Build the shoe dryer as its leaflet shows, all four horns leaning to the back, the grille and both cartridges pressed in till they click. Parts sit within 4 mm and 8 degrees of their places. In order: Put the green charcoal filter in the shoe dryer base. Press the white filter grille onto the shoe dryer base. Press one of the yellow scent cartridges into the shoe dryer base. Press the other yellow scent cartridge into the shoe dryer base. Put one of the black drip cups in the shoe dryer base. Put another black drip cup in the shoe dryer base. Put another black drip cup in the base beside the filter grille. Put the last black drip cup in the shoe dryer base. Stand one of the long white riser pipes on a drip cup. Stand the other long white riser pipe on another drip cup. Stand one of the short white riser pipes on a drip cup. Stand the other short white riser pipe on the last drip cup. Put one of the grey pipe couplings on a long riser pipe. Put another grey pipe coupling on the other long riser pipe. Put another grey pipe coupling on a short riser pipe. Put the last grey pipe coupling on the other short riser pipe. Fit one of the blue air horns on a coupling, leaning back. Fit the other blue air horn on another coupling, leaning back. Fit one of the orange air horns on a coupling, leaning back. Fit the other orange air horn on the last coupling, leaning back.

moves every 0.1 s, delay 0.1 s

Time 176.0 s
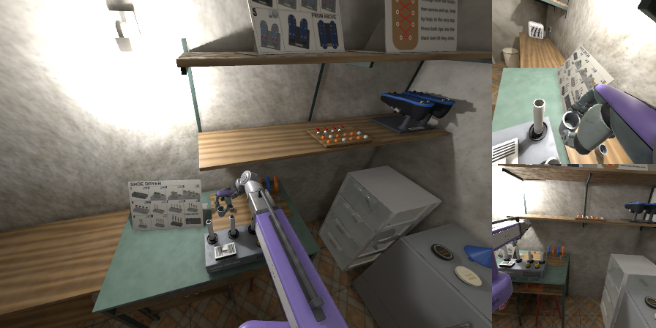C537 R470662378481594470415500553027t515524622i524566623m506566623r492529564l483531557e512617358

R479486474498497502500
R481495477498497502500
R485500482
R490502488t501509498i499495500m500496499
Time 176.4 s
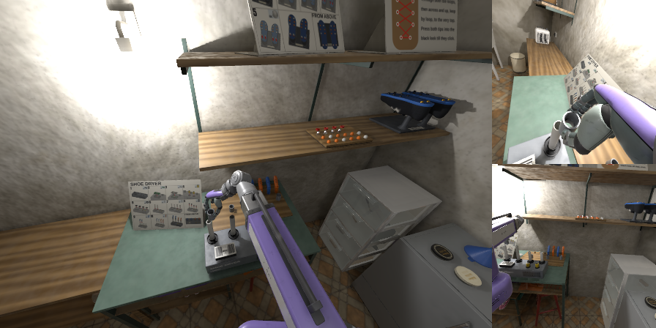C537 R461655368481593468413499549027t515524622i524566623m506566623r492529564l483531557e506612350

hold
Ri499494499
Rt500509498
R501499499
